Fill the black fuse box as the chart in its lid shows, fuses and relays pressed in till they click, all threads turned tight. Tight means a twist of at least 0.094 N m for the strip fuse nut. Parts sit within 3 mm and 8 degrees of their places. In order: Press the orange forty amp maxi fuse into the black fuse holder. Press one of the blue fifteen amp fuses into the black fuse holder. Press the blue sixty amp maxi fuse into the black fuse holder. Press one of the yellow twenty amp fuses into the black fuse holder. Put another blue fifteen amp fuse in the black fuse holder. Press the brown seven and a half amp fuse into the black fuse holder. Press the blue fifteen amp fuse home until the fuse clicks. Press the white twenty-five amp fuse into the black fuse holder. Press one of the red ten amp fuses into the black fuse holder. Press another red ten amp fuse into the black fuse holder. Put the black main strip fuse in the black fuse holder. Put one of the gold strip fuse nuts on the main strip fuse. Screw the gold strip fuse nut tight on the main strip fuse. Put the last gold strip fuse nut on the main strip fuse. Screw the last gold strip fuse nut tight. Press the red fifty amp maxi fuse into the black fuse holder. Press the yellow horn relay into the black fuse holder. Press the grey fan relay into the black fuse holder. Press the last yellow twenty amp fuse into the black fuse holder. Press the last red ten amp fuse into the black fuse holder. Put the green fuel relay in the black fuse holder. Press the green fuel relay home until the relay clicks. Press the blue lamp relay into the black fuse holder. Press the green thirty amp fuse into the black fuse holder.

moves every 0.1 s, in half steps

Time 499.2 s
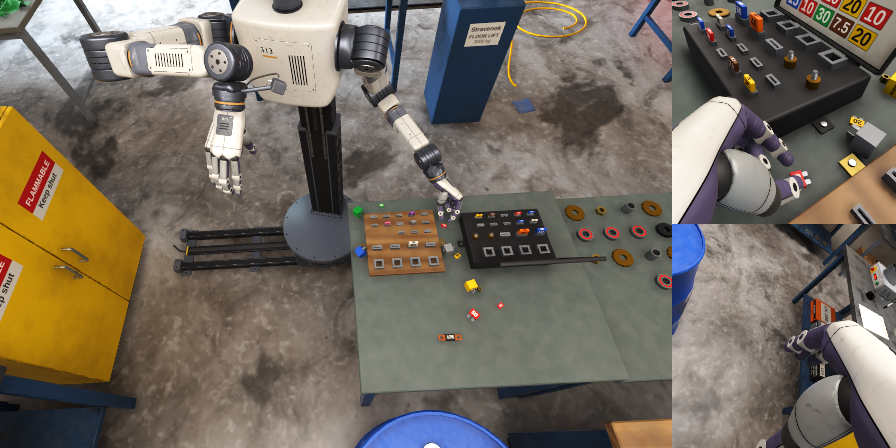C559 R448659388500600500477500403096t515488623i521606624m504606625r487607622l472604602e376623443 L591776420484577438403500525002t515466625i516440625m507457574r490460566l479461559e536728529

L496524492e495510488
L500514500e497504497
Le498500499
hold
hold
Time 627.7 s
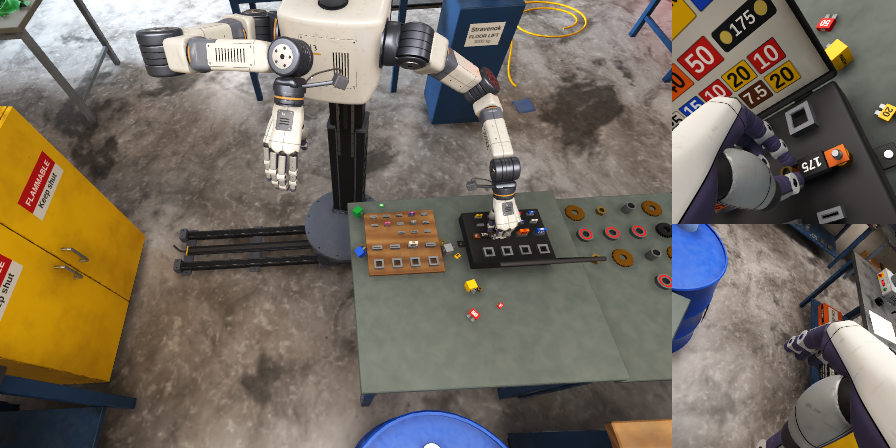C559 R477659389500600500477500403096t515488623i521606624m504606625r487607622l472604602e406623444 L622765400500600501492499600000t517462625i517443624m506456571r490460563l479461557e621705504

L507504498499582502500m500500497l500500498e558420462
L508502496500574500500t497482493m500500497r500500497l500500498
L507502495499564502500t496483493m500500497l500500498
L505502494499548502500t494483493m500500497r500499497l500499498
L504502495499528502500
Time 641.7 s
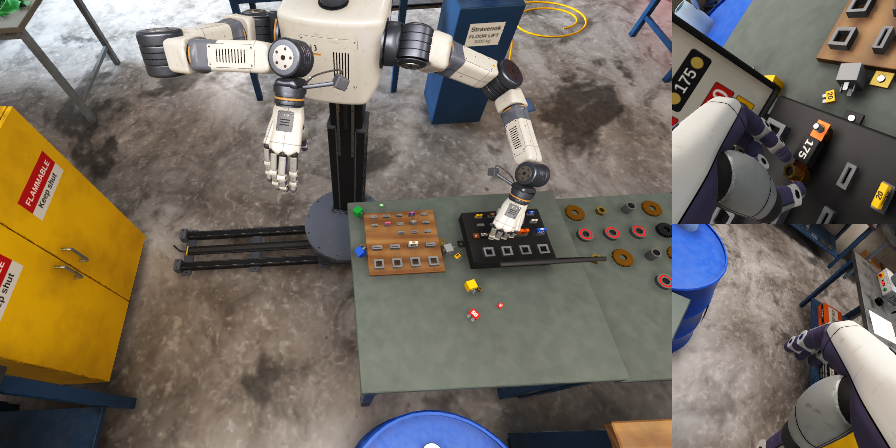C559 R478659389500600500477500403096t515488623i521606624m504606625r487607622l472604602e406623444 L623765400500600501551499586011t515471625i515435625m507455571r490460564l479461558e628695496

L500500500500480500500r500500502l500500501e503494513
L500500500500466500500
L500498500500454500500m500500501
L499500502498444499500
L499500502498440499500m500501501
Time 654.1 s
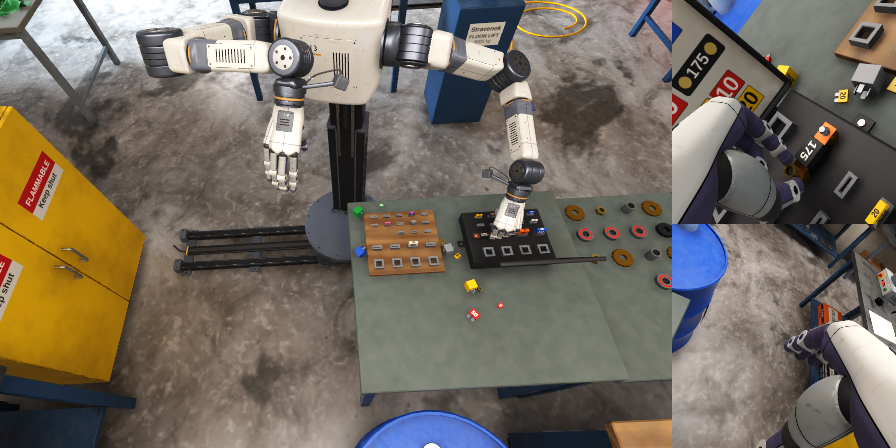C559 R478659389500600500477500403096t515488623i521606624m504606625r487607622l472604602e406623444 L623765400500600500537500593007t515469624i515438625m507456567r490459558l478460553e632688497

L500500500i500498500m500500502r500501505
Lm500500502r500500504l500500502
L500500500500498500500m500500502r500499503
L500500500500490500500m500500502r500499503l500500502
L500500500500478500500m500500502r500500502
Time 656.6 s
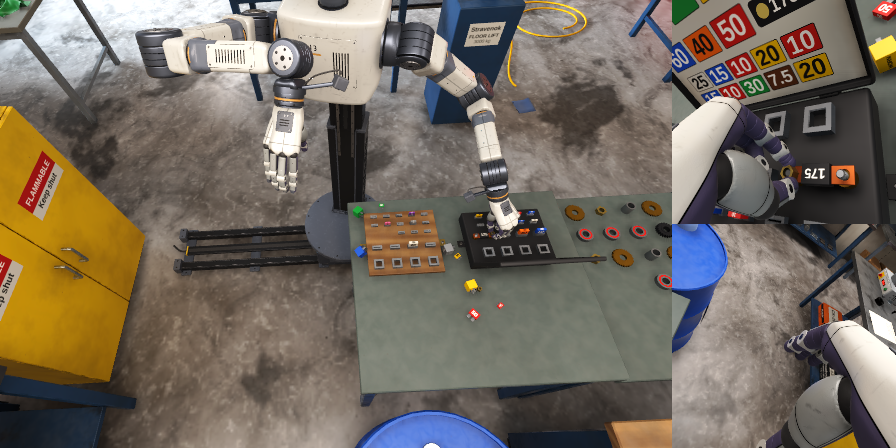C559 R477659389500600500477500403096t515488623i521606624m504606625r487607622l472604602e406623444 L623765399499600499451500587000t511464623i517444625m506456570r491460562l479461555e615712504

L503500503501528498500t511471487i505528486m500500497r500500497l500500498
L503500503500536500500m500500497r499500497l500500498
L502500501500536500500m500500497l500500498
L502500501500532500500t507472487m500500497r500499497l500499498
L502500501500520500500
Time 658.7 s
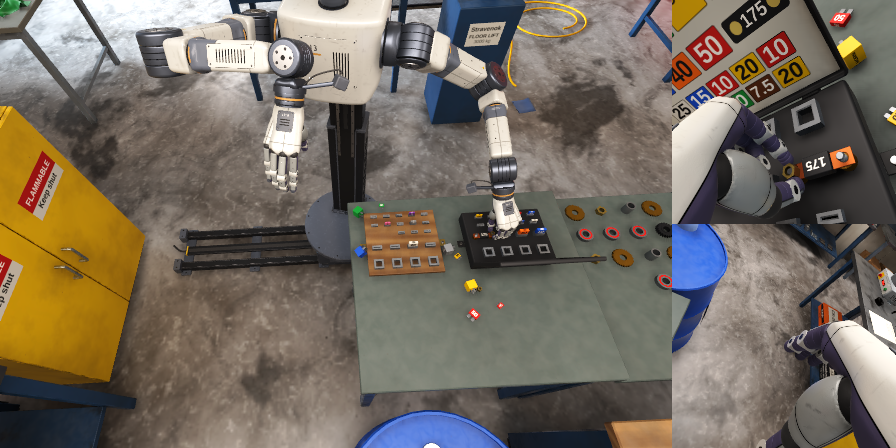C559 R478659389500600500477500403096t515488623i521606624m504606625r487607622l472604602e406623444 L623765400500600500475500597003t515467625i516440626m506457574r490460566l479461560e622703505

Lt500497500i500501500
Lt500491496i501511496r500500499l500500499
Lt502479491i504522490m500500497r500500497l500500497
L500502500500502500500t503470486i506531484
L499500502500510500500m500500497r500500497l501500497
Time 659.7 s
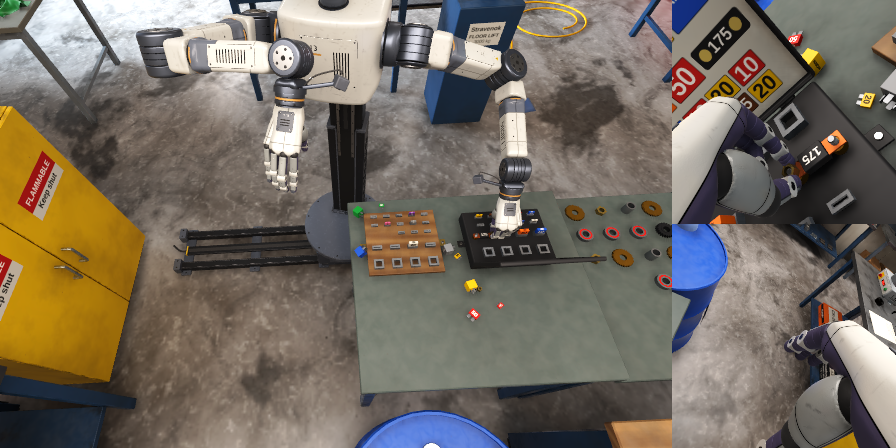C559 R478659389500600500477500403096t515488623i521606624m504606625r487607622l472604602e406623444 L623765399500600500512500599000t514464624i517443625m507457567r491460560l479460554e630689501

L500500500500526500500
Lt505475489i504525488m500500498l500500498
Lt501489496i501511496m500500501r500500501l501500500
Lt500501500i500499500l500500501
L500498500t500503500i500497500
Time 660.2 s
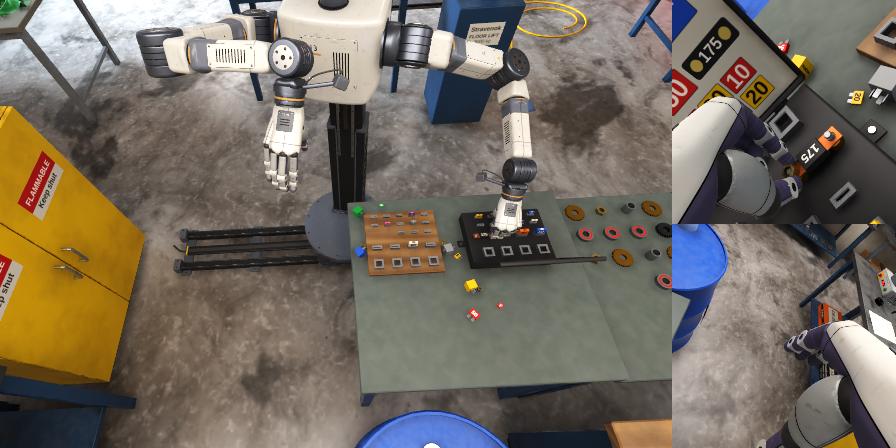C559 R478659389500600500477500403096t515488623i521606624m504606625r487607622l472604602e406623444 L623765400500600500520500598002t514466624i516441626m507456567r491460559l479460553e631688499

L500496500t500504500i500496500m500500501
L500496500t500505500i499495500m500500502r500500502l500500502
Lm500499504r500500504l500501504
Lt501502500
Lm500499503r499499503l500501504
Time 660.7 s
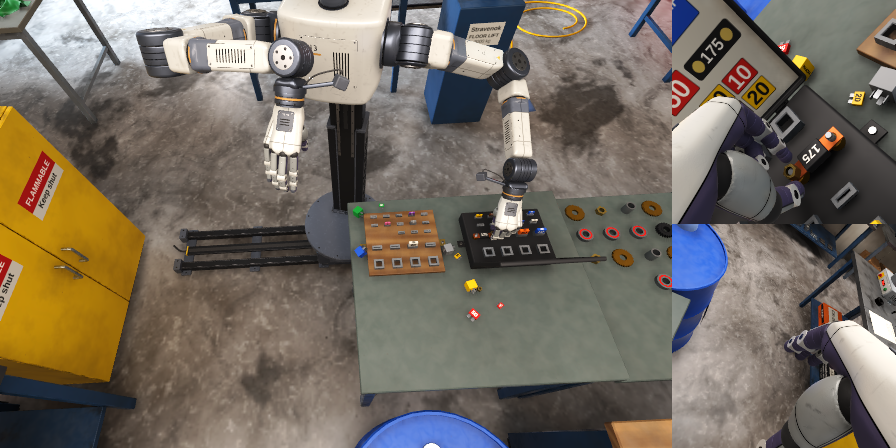C559 R478659389500600500477500403096t515488623i521606624m504606625r487607622l472604602e406623444 L623765400500600500520500598010t515471624i515435626m507456570r491460563l478461557e631688500

L500500500r499499503l500500502
L500500500500492500500m499500502r500500502
L500500500500480500500r500500502
L500500500500464500500r500500501l501500501
L500500500500450500500m500501501
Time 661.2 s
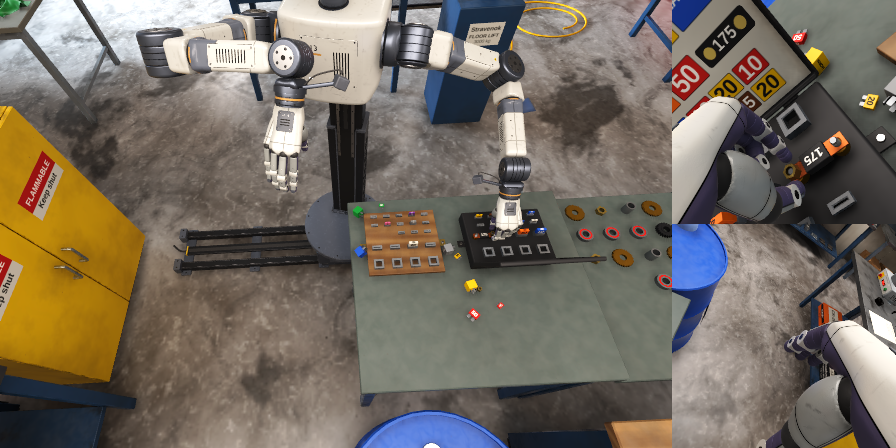C559 R478659389500600500477500403096t515488623i521606624m504606625r487607622l472604602e406623444 L623765400500600500501500600010t515471624i515435626m506456573r490460566l479461559e630691502

L499500502500442500500
L499500502500438500500m500501501
L500498500500440500500m500500501
L501500498500442500500
L501502498500454500500
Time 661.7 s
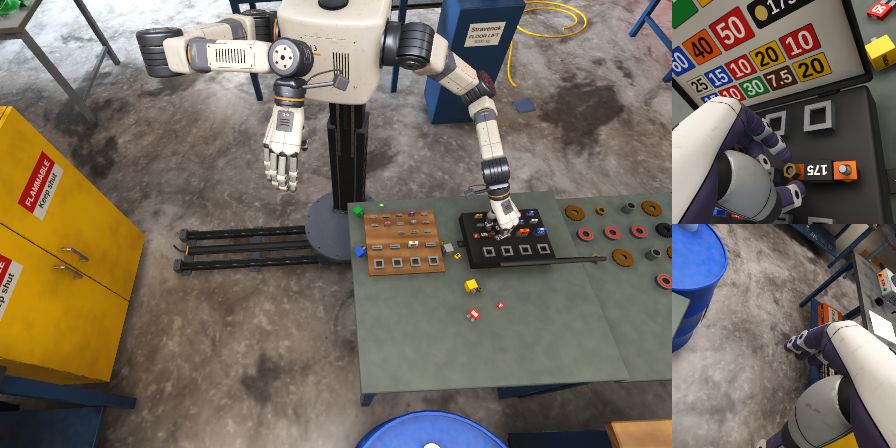C559 R478659389500600500477500403096t515488623i521606624m504606625r487607622l472604602e406623444 L623765400499600499450500586010t515471624i515435626m506456574r490460566l479461560e616711505

L500504500500470500500t500498501i500505500
L500504500501484498500t500496501i500506500
Lt500496500i500507499
Lt500499500i501507500
L500500500500500500500t501493498i501508498r500500499l500500499
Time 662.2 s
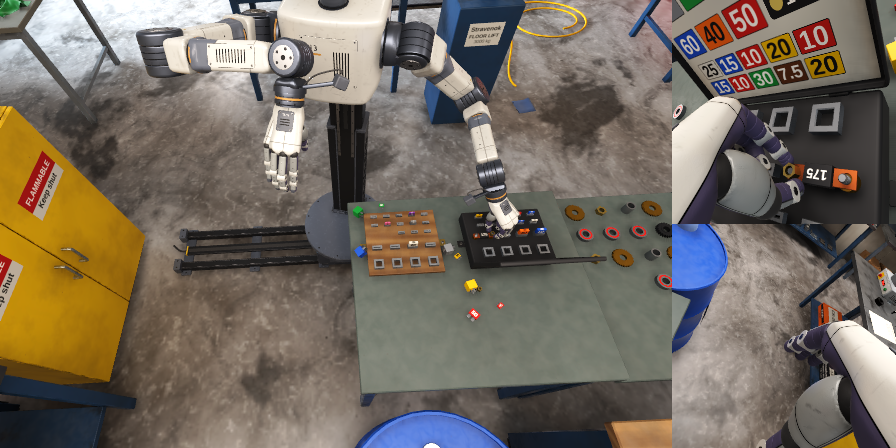C559 R478659389500600500477500403096t515488623i521606624m504606625r487607622l472604602e406623444 L623765400500600500441500581005t515469625i516441627m506456574r490460566l479461560e612715503

Lt502483494i503517493m500500497r500500497l500500498
Lt503473489i505526487l500500497
Lt504471487i506529484m500500497r500500497
Lt503478491i504523489m500500497r500500497l501499497
L499500502500508500500t503485495i503517493m500500497r500500497
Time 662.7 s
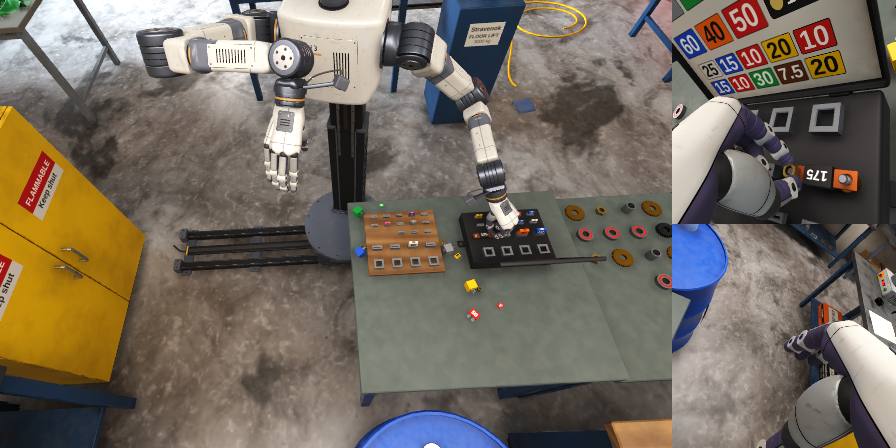C559 R478659389500600500477500403096t515488623i521606624m504606625r487607622l472604602e406623444 L623765400500600500441500581000t514464623i518443625m506456570r490460562l479460556e612716503

L499500502500518500500t503482493i503520491m500500497r500500497l501499498
L499500502500530500500t505479492i503523489m500500497r500500497l500500498
L499500502500538500500t505476490i504526487m500500497l500500498
L499500502500536500500t506473488i506529485m500500497r500499497l500500498
L499500502500532500500m500500497l500499498
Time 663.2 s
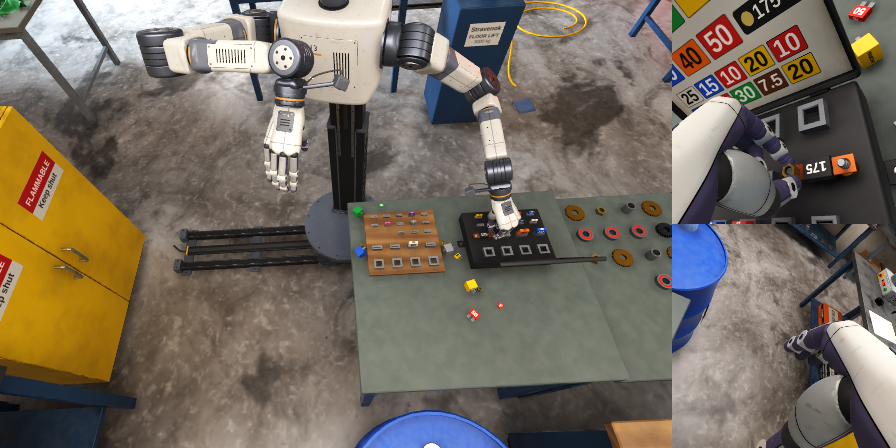C559 R478659389500600500477500403096t515488623i521606624m504606625r487607622l472604602e406623444 L623765400500600500466500594000t514464623i516443625m506456565r490460558l479460552e618708505

L499500502500522500500m500500497
Lt505477490i505525488r500499499
Lt502490497i502511496m500500501
Lt500501500i500499500r500500501l500501501
L499498502t500503500i500497500r500501501
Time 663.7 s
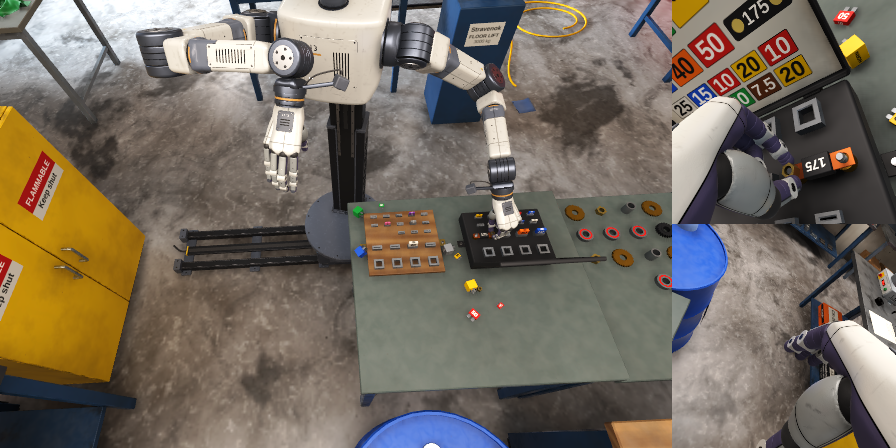C559 R478659389500600500477500403096t515488623i521606624m504606625r487607622l472604602e406623444 L623765400500600500472500596002t514465624i516440626m506456565r491459557l478459552e621704505

L500496500t500505500i499496500
L500496500
Lt500502500
Li500498500m500501503r500500502l501501503
Lt501501501m500502504r499499505
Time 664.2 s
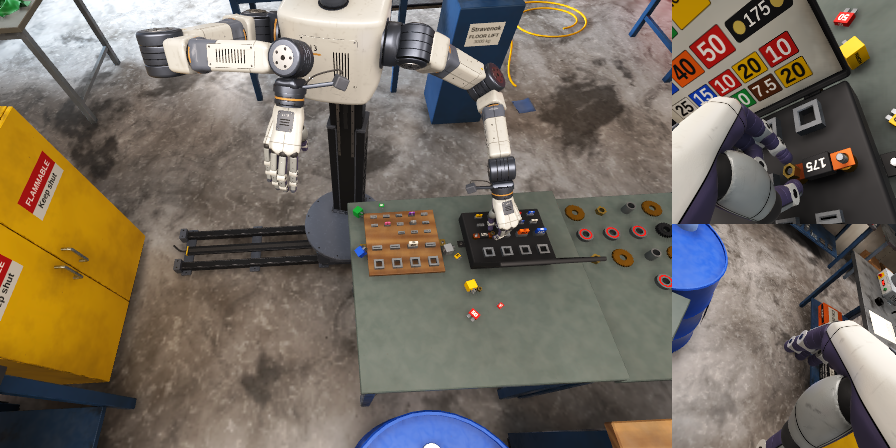C559 R478659389500600500477500403096t515488623i521606624m504606625r487607622l472604602e406623444 L623765400500600500472500596007t514469623i515437625m506457567r491460559l479461554e621704505

Lm500500507
L501502498500502500500r500500503l500500502
L501504498500506500500t501497500i500504500m500499505r500501504l500500504
L503504500500506500500t500495500i500505500
Lt500495500i500506500
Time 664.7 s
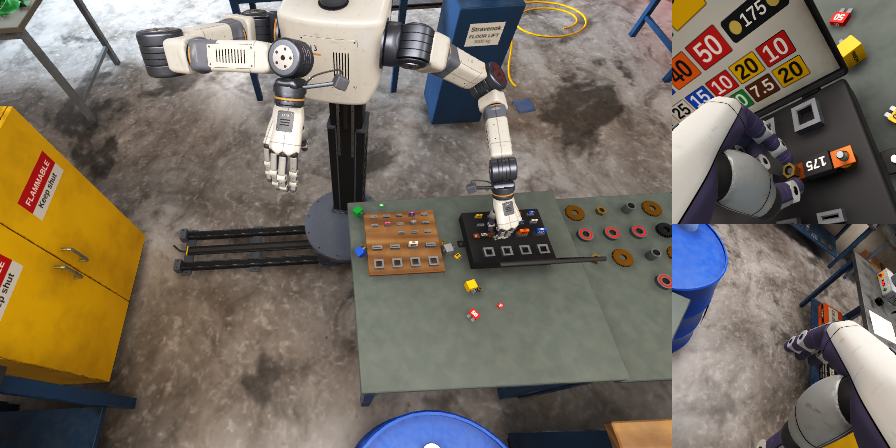C559 R478659389500600500477500403096t515488623i521606624m504606625r487607622l472604602e406623444 L623766400500600500475500597004t515467624i515439626m506456574r490460565l479461559e622703505

Lt500496500i501506500r500500501
Lt500498499i500503499
Lt502486495i503514494m500500498r500500499l500500499
Lt503475490i505524489m500500497r500500497l501500497
Lt504471486i506529485m500500497
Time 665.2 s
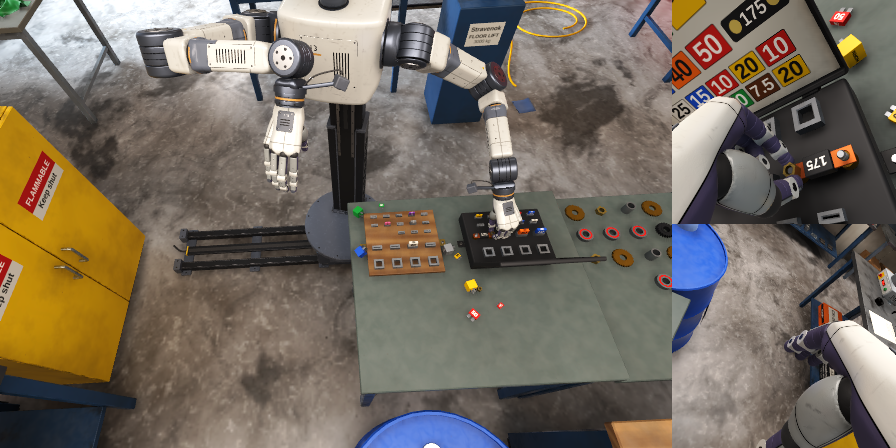C559 R478659389500600500477500403096t515488623i521606624m504606625r487607622l472604602e406623444 L624766400500600500475500597000t515464624i516442625m506456572r490460564l479461557e622703505

L498498499500502500500m500500497r500500497l501499497
L498498499500510500500m500500497r500500497l501500498
L498498499500522500500m500500497l500500498
L497498500500538500500t504472488m500500497r500500497l500500498
L499498502500550500500
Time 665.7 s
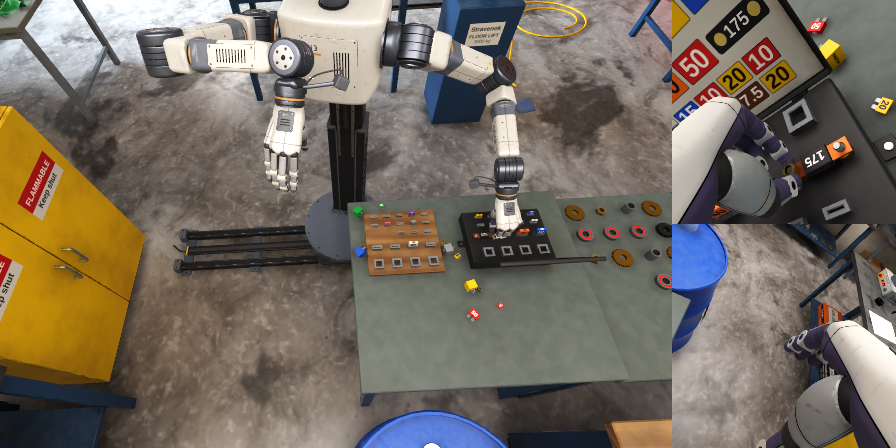C559 R478659389500600500477500403096t515488623i521606624m504606625r487607622l472604602e406623444 L623766400500600500496500600000t515464623i516442625m507456568r490460560l479460554e626697504

L500498500502548501500m500500497r500499497l500499498e536440473
L500498500502538501500e515474482
L499498502500526500500t504472487m500500497l500499498
Lt503475490i505524489r500499499
Lt501489496i502511496m500500499l501500500
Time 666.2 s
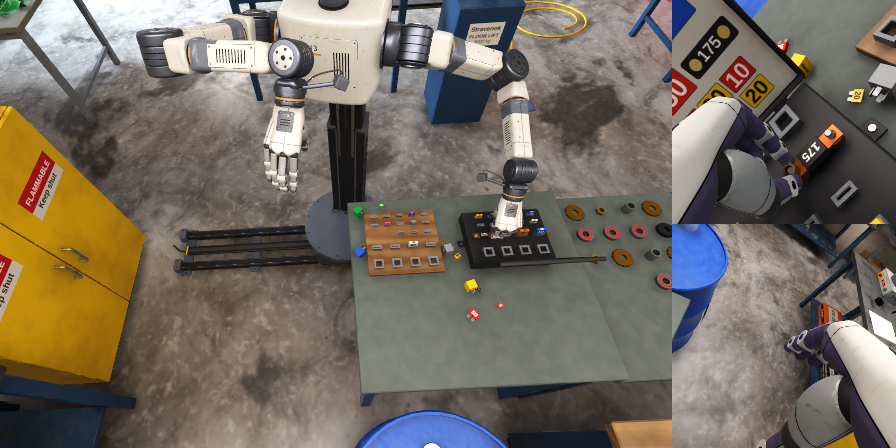C559 R478659389500600500477500403096t515488623i521606624m504606625r487607622l472604602e406623444 L623766399500600500521500598000t515464624i516442625m507456564r490459557l478459551e631689499

Lt500501500i500499500m500500502r500500501l500501501
L499496502t500503500i500497500m500500502r500501501
L499494502t500505500i499496500l500500501
L500496500
hold
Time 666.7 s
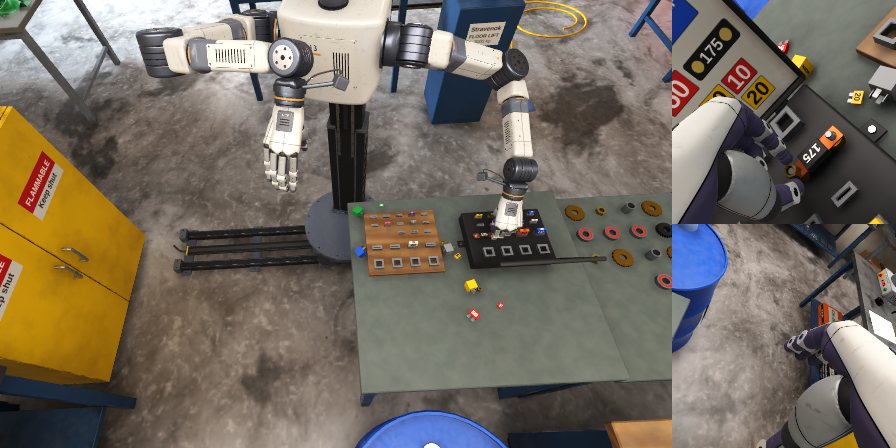C559 R477659389500600500477500403096t515488623i521606624m504606625r487607622l472604602e406623444 L623765400500600500521500598007t515469624i515438625m507456566r490460558l478460553e631689500

Lt500502500i500499500m500501503r500500503l501501502
Li500499500m500502504r500500504l501502503
L500500500500498500500i500499500m500501504r500501503l500501505
L500500500499490502500i500499500m500501503r500500502
L499500502499478502500r500500502l500500503
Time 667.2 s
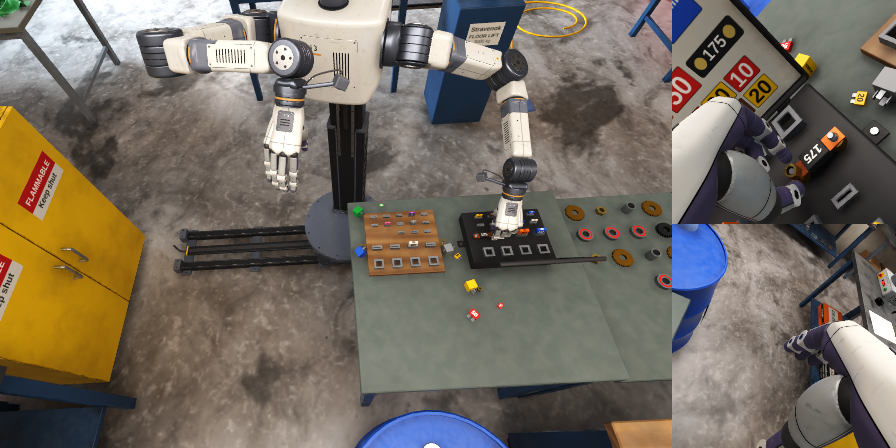C559 R478659389500600500477500403096t515488623i521606624m504606625r487607622l472604602e406623444 L623765400499600500516500599008t515471624i515436625m507458571r491460562l478461558e631689500

L499500502500462500500m499500502
L498500499500446500500r500500502
L498500499500438500500m500499502r500500502l500500501
L498498499500436500500
L498498499500436500500
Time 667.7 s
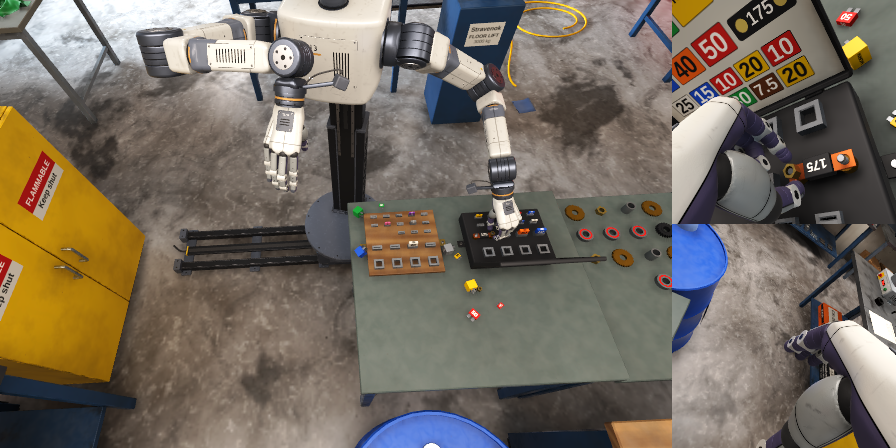C559 R478659389500600500477500403096t515488623i521606624m504606625r487607622l472604602e406623444 L623765400499600500465500594009t515471624i515436625m507457573r491460565l478461560e621705505

L498500499500438497500m500499501r499500501
L500502500500450497500
L501504498500466500500t500498501i500503500
L500504500500484500500t500497501i500505500
Lt500496500
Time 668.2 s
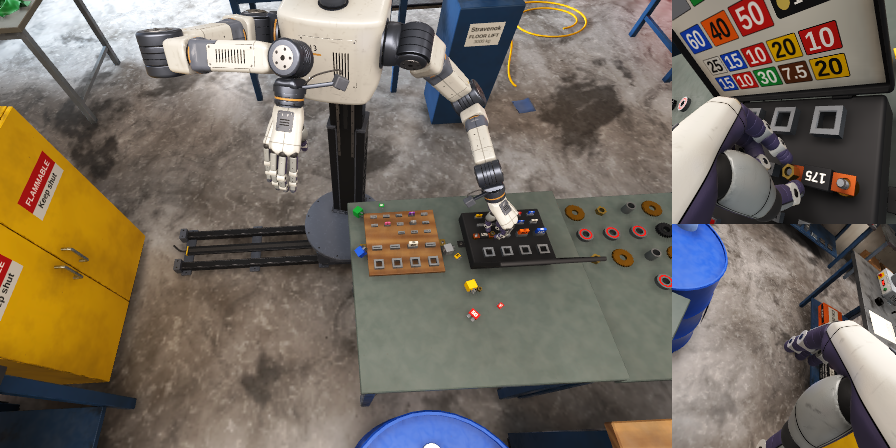C559 R477659389500600500477500403096t515488623i521606624m504606625r487607622l472604602e406623444 L623765400500600499436501577006t514469625i515439626m507456574r490460566l478461560e610717503

Lt501494500i501505500
Lt501494500i500501500
Lt501494500
Lt501493499
Lt501496499i500503499
L501502498500498500500t502489496i502512496m500500499r500499499l501500499
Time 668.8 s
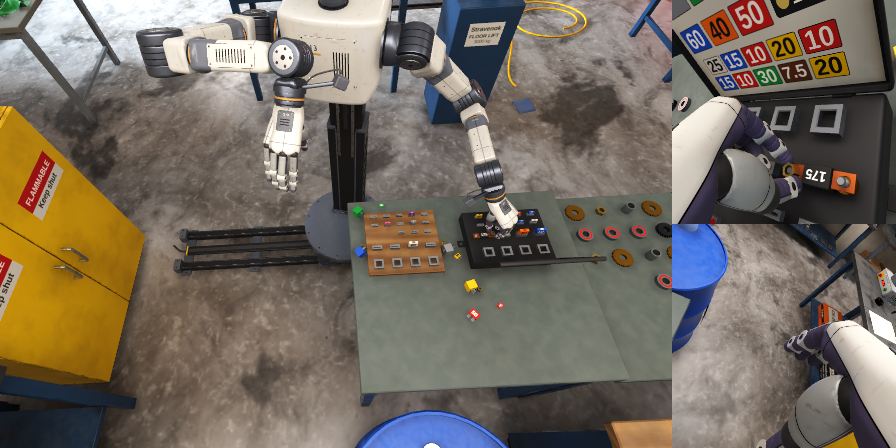C559 R477659389500600500477500403096t515488623i521606624m504606625r487607622l472604602e406623444 L623765400500600499437501577002t514465625i515439626m507456574r490460566l478461560e610717503

Lt503478491i504523491m500500497r500500497l501500497
L500502497500500500500t504474489i505526489
L498500499500508500500t503483494i503516494m500500497r500500497
L500500500500518500500i502514495m500500497r500500497l501499497
L500500500500530500500t505485495m500500497
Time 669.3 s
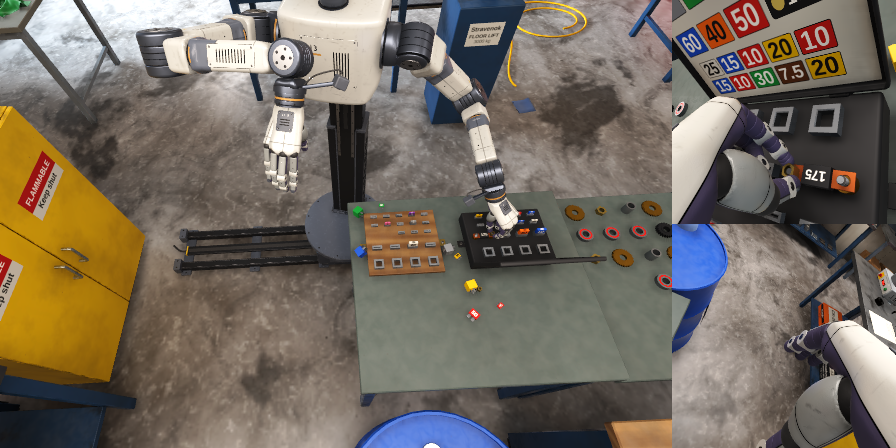C559 R478659389500600500477500403096t515488623i521606624m504606625r487607622l472604602e406623444 L623765400500600499441501581000t513464624i516442625m507456570r490460562l479461556e611716503

L500500500500538500500i502513495m500500497r500500497
L500500500500536500500m500500497r500499497l500500498
L500500500500530500500
L500500500500520500500m500500497r500499498l500500498
Lt502487496i502512496
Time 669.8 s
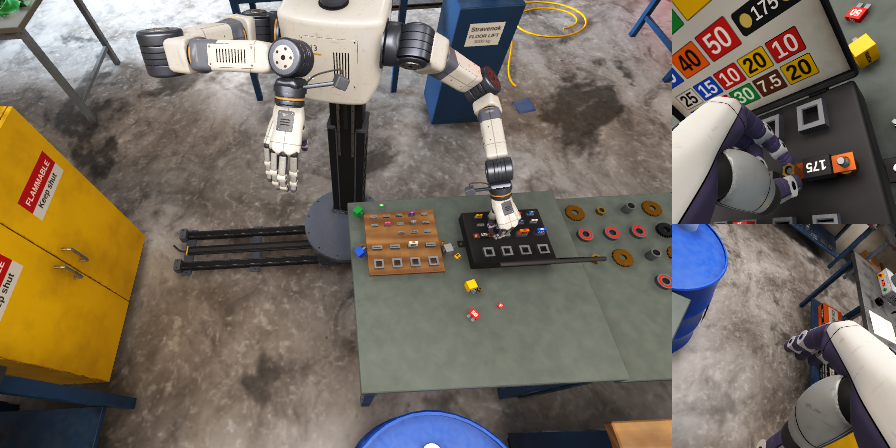C559 R478659389500600500477500403096t515488623i521606624m504606625r487607622l472604602e406623444 L623765400500600500466500594000t514464624i516441625m507456566r490459558l479460553e619707505

Lt501494499i501505499m500500499
Lt500501500i500499500m500500502r500500501l500500501
Lt500503500i500497500
L498498499t500504500i499496500
Lt501506500i499495500m500500502r500500502l500500502
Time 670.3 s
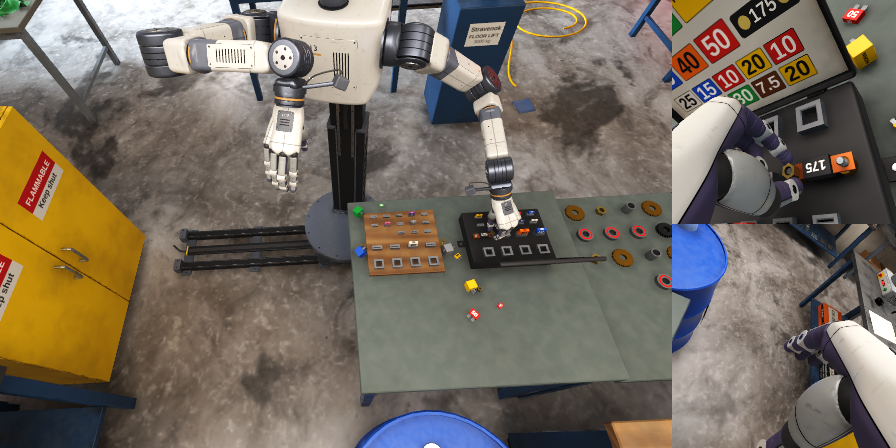C559 R478659389500600500477500403096t515488623i521606624m504606625r487607622l472604602e406623444 L623765400500600500467500594006t514468625i515437626m507456567r490459559l478460553e619707505

L500498500t501504500i499497500m500501505l500500503
Li500499500r500500502l500500503
Lm499500505r500500502l500500503
Lm499500502r500500502
L501500498500496500500m499500502r500500502
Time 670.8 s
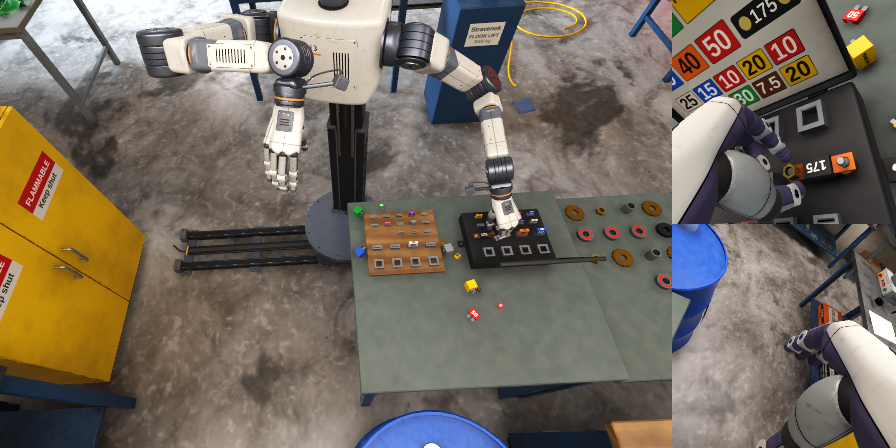C559 R478659389500600500477500403096t515488623i521606624m504606625r487607622l472604602e406623444 L623765400500600500466501594010t515471625i515435626m506457573r490459562l478460558e619707505

L501502498500492500500t500495500i500504500r500500504l501501502
L500504500500492500500t500494500i500506500
Lt500494500
Lt501494500i501506500
Lt501496499i501504499
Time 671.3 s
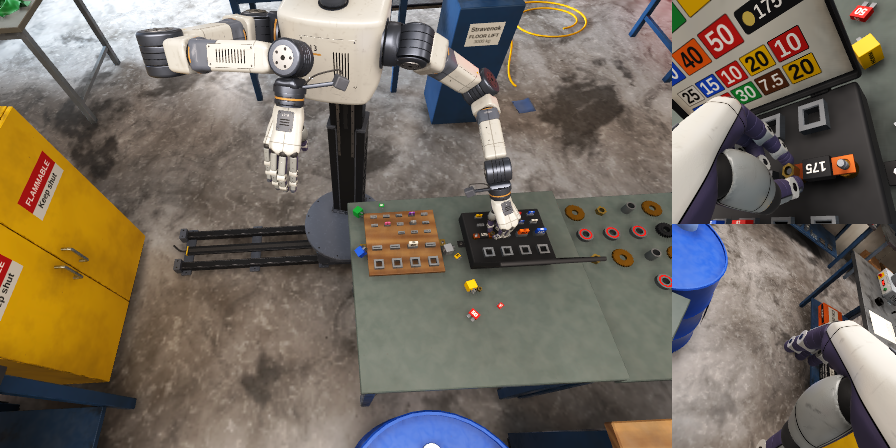C559 R478659389500600500477500403096t515488623i521606624m504606625r487607622l472604602e406623444 L623765400500600500462500593001t515465625i516440626m506457574r490459566l479461559e618709505

Lt502485494i503515494m500500498r500500498l500499499
Lt503475489i505525488m501500497r500500497l501500497
Lt503470486i505530485l501500497
L500498500m500500497r500500497l501500497
L500498500500510500500m500500497r500500497l501500497
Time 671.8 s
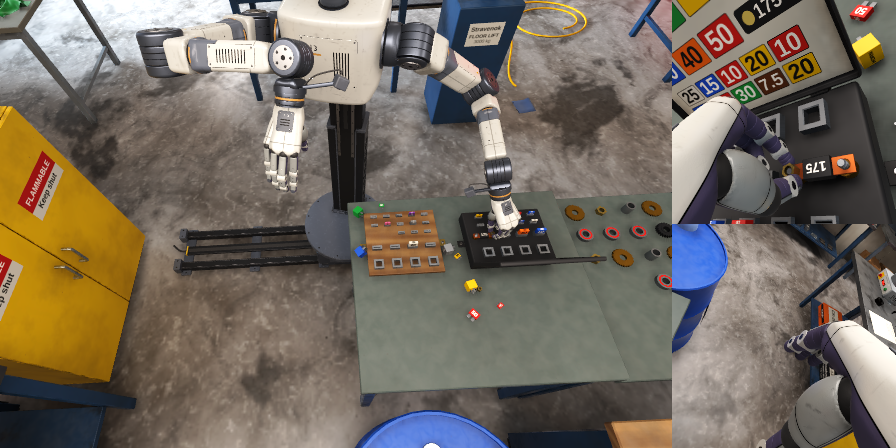C559 R478659389500600500477500403096t515488623i521606624m504606625r487607622l472604602e406623444 L623766400500600500463500593000t514464624i517442625m506457570r490460562l479461556e618709505

L500498500500524500500m500500497
L500498500500538500500t505471486m500500497r500500497l500500498
L502498501500548500500
L502498501500548500500m500500497r500499497l500499498
L500498500500542500500
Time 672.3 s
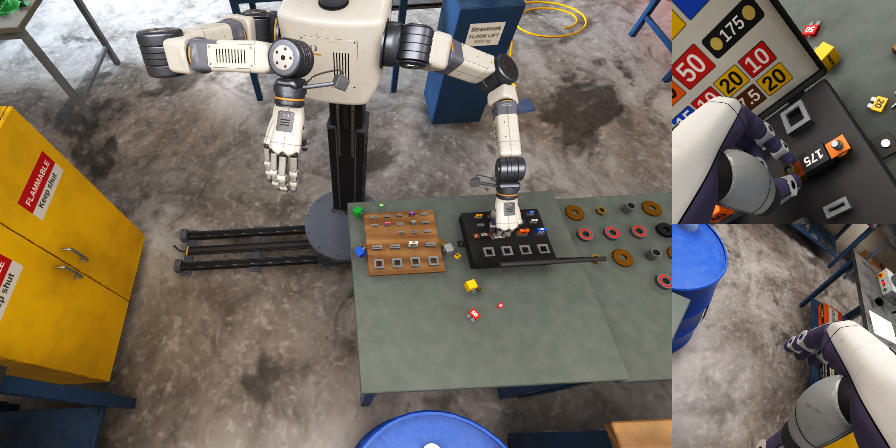C559 R478659389500600500477500403096t515488623i521606624m504606625r487607622l472604602e406623444 L623765400500600500496500600000t514463624i517442625m506456566r491460558l479461553e627695503

L500498500499526502500i505529485m500500497r499499498
Lt505475489i504525488l500499499
Lt502489496i502511496m500499500r500499500l500499500
Lt500501500i501499500m500500502r501500501l500500501
L500496500t500502500i501497500l500501501
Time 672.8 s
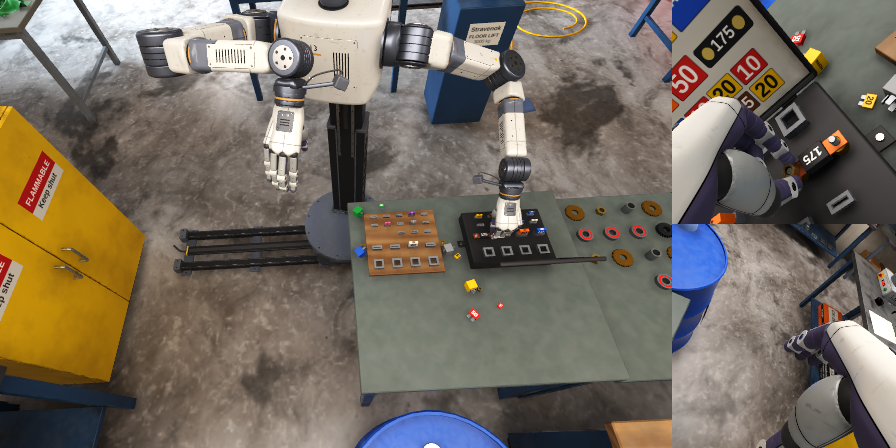C559 R478659389500600500477500403096t515488623i521606624m504606625r487607622l472604602e406623444 L623765400500600499507501600002t514466624i517441626m507456565r491459558l479460552e630691502

L500494500t500504500i500495500
Lt500505500i499494500m500500502r499501502l500501502
Lt501505500i499497500m500499504l501502503
Lt501502500i499499500m500500504r499501506l500500505
Li499500500m500499504l500500504
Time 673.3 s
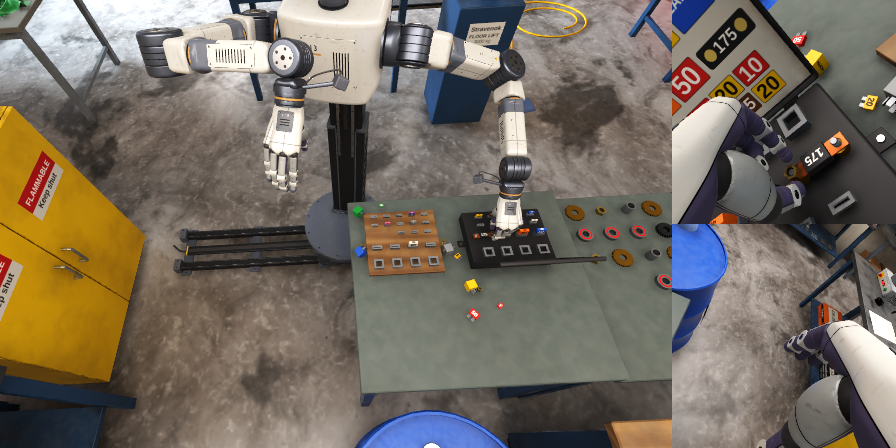C559 R478659389500600500477500403096t515488623i521606624m504606625r487607622l472604602e406623444 L623765399500600499507501600010t515471624i516436625m507456570r490460562l479461557e630690502

Lm500500502r500500504
L500500500501506498500m500500502r500500502l501500502
L500500500501512498500m500500502r500500502e505492491
L500502500503516500500e502498494
L500506500503514500500t500497500i500503500m500500502
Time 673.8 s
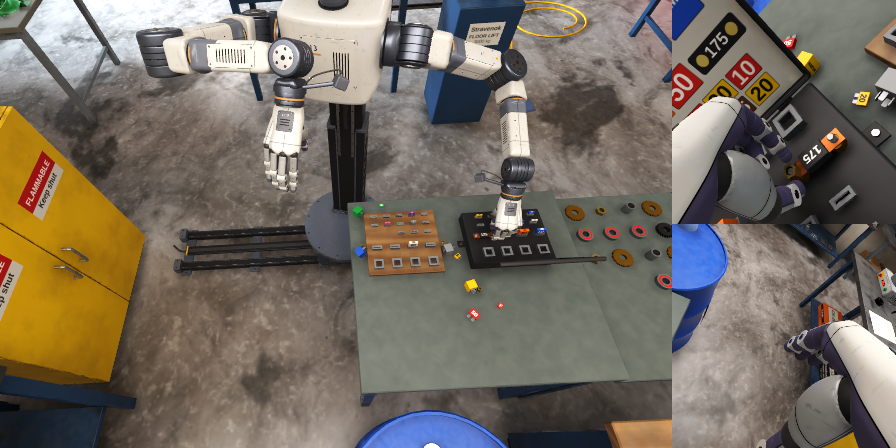C559 R478659389500600500477500403096t515488623i521606624m504606625r487607622l472604602e406623444 L623765400500600501516499599010t515471624i515435625m507456573r490460566l479461559e631690500

L500504500500508500500t500496500i500505500
L500502500500504500500t500496500i500505500
Lt500496500i501505500
Lt500497500i501506500
Lt500496500i500500499
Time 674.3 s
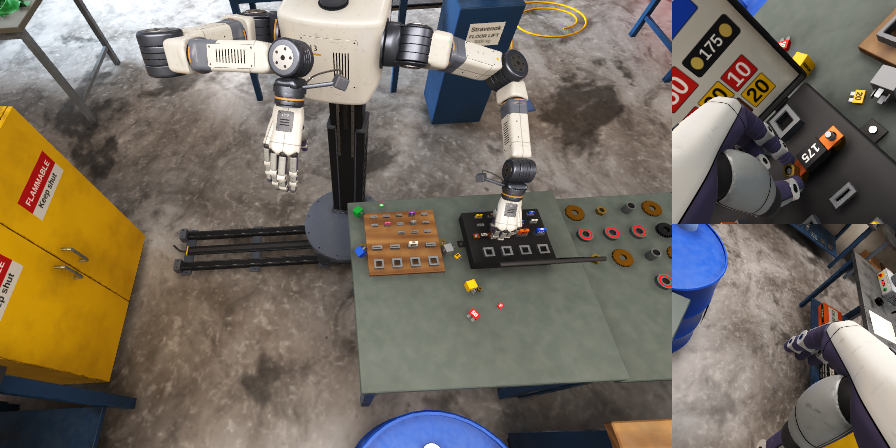C559 R478659389500600500477500403096t515488623i521606624m504606625r487607622l472604602e406623444 L623765400500600501518499598002t515466624i516441626m507456574r490460566l479461559e631689500

Lt500493498i501510497r500500499
Lt502481493i504521491m500500497r500500497l500500498
Lt503472487i506530485
L499500502500510500500i505530485m500500497r500500497l501500497
L499500502500524500500t505472487i503530485m500500497r500500497
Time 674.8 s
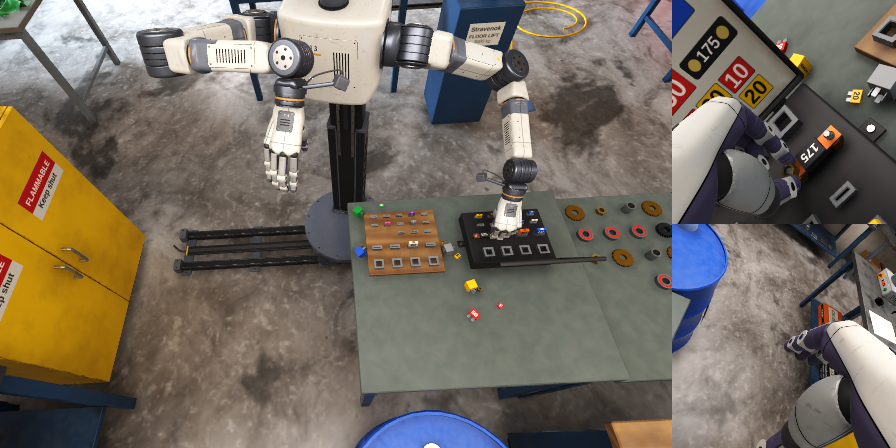C559 R478659389500600500477500403096t515488623i521606624m504606625r487607622l472604602e406623444 L623766400500600501523499597000t513464624i516442625m507456571r490460563l479461557e631689499

L500500500500538500500m500500497l501499497
L502500501500548500500m500500497r500500497
L502500501500548500500
L500500500500542500500m500500497r500499497l500500498
L499500502500526500500
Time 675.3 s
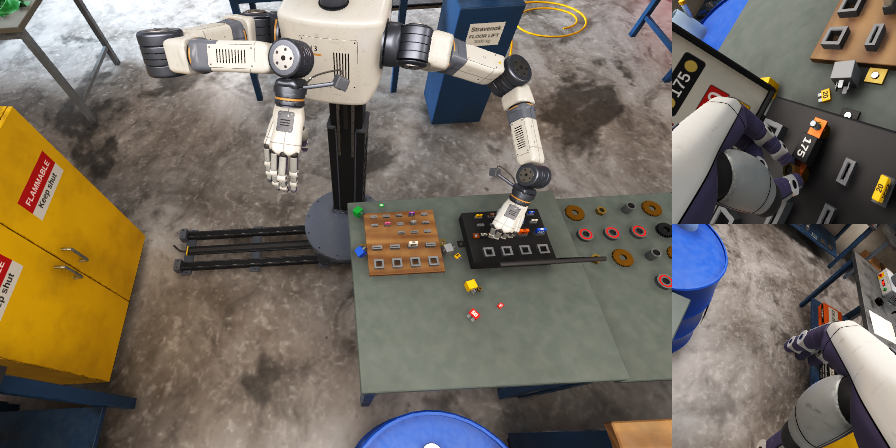C559 R478659389500600500477500403096t515488623i521606624m504606625r487607622l472604602e406623444 L623765399500600500558500581000t516464624i516442626m507456566r490460559l479460553e632689494

L499500502500512500500t503476490i505526488
Lt500489496i502511496m500500501r500500501
Lt499501500i500499500l500500501
L497498503500498500500t499503500i500497500
L496496502t499505500i499495500
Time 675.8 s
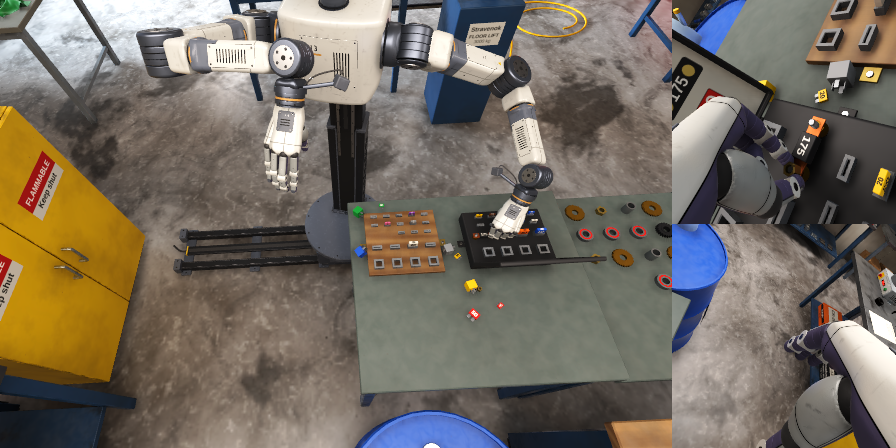C559 R478659389500600500477500403096t515488623i521606624m504606625r487607622l472604602e406623444 L624765400500600500560500580003t516466624i516440626m507456567r490460559l479460554e632690493

L496496502t499506500i499494500m500500502r500500502l500500502
Lt499504500i499494500r500500504l501501503
Li499494500
Lm499500502r499499503l501501503
Lr500500502l500500502
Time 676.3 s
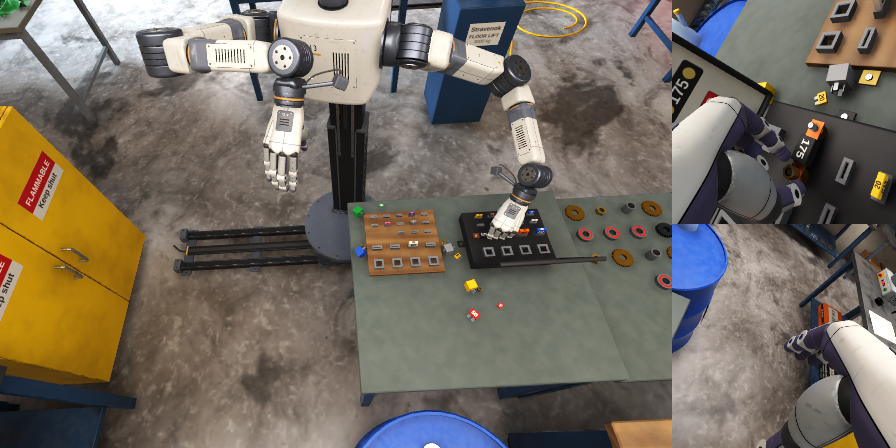C559 R477659389500600500477500403096t515488623i521606624m504606625r487607622l472604602e406623444 L623765400500600500560500580011t515471624i515433625m506456570r490459563l479461558e632690494

Lm500500502r500500502
L501500498500496500500i500502500m500500502r500500502l500500501
L501500498500486500500m500500502l500500501
L500500500500472500500m500500502r500500501
L500500500500456500500m500500502
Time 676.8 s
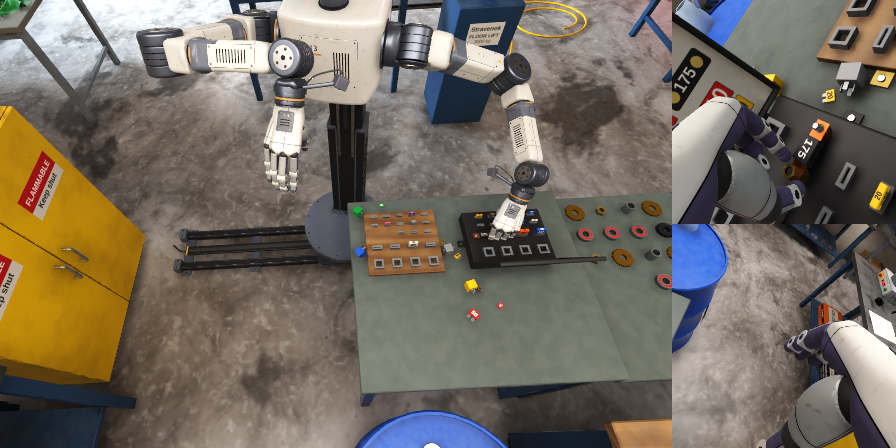C559 R478659389500600500477500403096t515488623i521606624m504606625r487607622l472604602e406623444 L623765400500600500547499588010t515471624i515435625m506456572r490459566l479461559e632689495

L500498500500444500500i500501500e500492528
L500498500500438500500m500500502e485522534
L500500500500436500500e472548537
L500500497498436499500
L501498498498436499500
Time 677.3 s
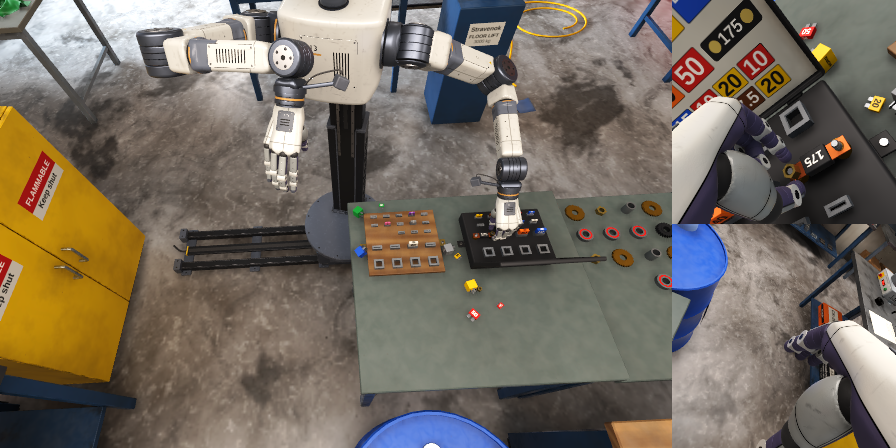C559 R478659389500600500477500403096t515488623i521606624m504606625r487607622l472604602e406623444 L623765400500600500492500600010t515471624i515435625m507456574r490460566l479461559e627696503

L501498498500438500500
L501500498500446500500
L500504497498460499500
L500506500501476498500t500496500i501505500
L500504500501490498500
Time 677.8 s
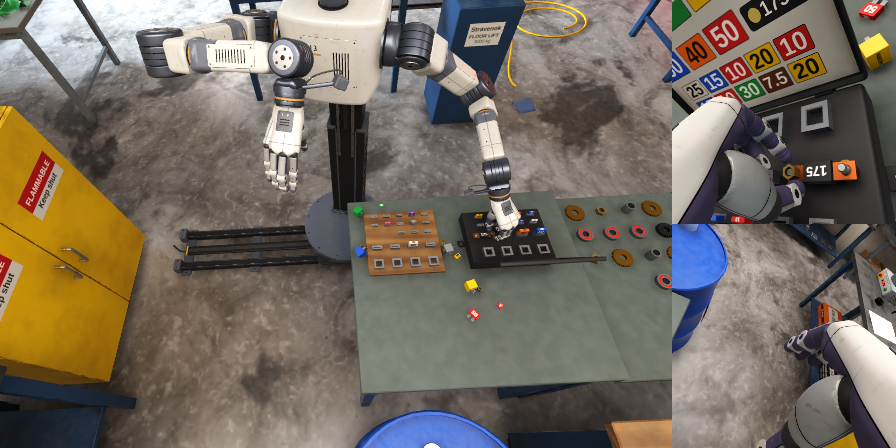C559 R477659389500600500477500403096t515488623i521606624m504606625r487607622l472604602e406623444 L623765399500600500456500590007t515469624i516438625m507456574r490460566l479461559e616711505

Li501505500
L502500501500500500500t500497500i500505500
Lt500497500i500505500
L500500500t500496500i499500500
Lt501492498i502510497m500500499r500500499
Lt502481493i504521491m500500497r500500497l500499498
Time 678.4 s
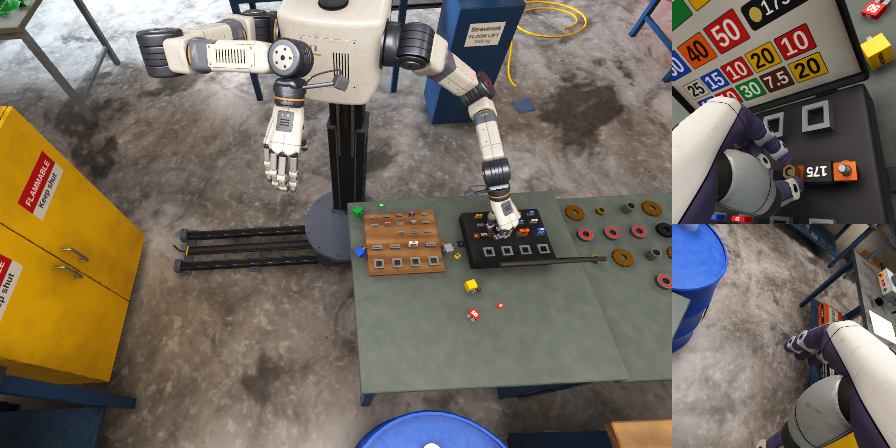C559 R477659389500600500477500403096t515488623i521606624m504606625r487607622l472604602e406623444 L623765399500600500456500590002t515466624i516441626m507456574r490460566l479461559e615711504

Lt503471487i506530485l501500497
Li505530484m500500497r500500497l501499497
L500500500500504500500t503471487i505530485m500500497r500500497l501499498
L500500500500516500500m500500497l501500498
L500500500500530500500m500500497r500500497l500500498
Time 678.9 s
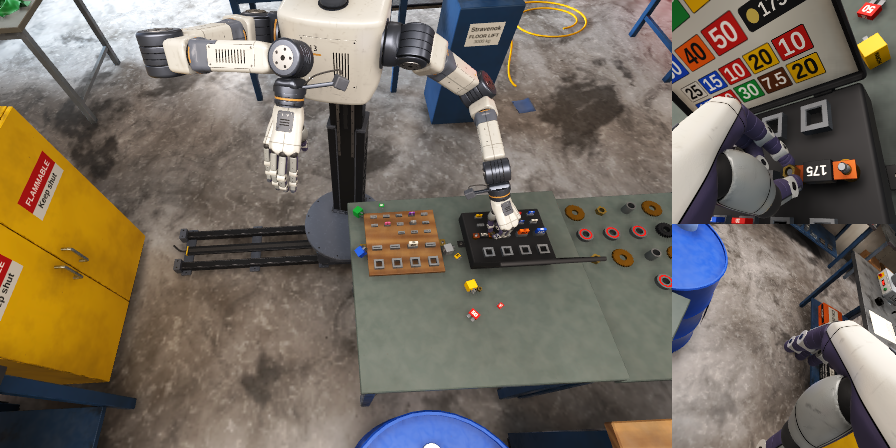C559 R477659389500600500477500403096t515488623i521606624m504606625r487607622l472604602e406623444 L623765399500600500461500592000t515465624i516443625m507456569r490459561l479460555e617710505

L500500500500544500500
L502500501500548500500m500500497r500500497l500500498
L502500501500546500500
L500500500500534500500i506530484m500500497r499499498l500499498
L500500500500518500500
